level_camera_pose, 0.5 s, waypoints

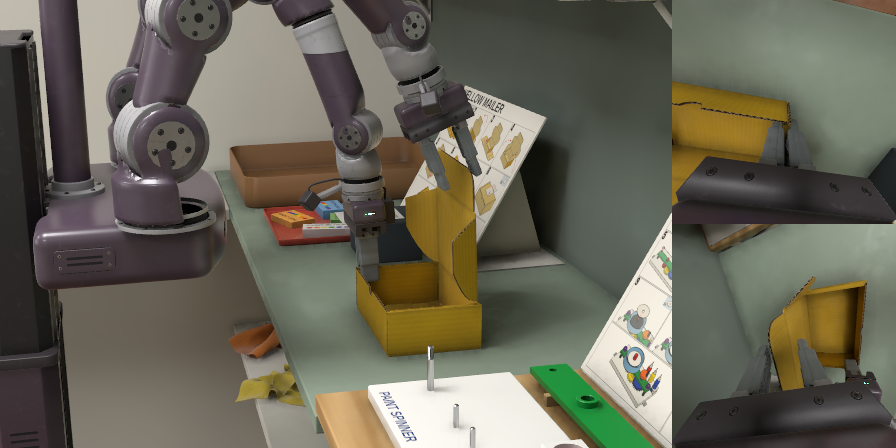R 165 340 1549, 36 93 7, -91 37 -17, 39. L 40 525 1682, 6 100 2, -18 0 98, 8. Base. Camera 584, -1 26 97, 100 2 0
R541585637536593507409537483039 L510631671506600502482500598008 B500500500

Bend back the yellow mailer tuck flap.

R535586635529595505406530484033 L510632671507600501482500598008
